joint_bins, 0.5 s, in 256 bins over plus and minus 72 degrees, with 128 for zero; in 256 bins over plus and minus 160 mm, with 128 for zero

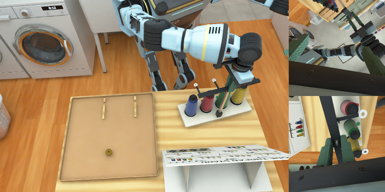R joints 141 9 -104 60 -67 95 150, 599 -78 247, -2 -5 -100, -98 21 1, 17. L joints 116 28 -56 41 134 -105 52, 616 184 318, -27 -89 -38, 50 -46 73, 110. Torso joints 380. Base. Camera 950 -582 1008, -52 21 -83, 46 89 -6

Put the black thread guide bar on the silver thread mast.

128 128 128 129 128 128 129 84 128 129 128 129 128 128 128 255 128 128 128 128
